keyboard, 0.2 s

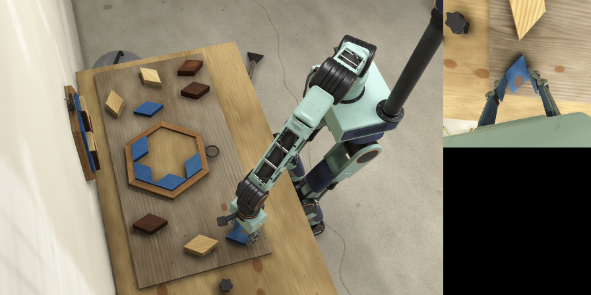R 133 1462 569, 0 100 0, -63 0 77, 54. Base. Camera 1509, 4 86 51, 100 -5 0

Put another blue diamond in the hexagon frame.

> a1 r18 w2 x10
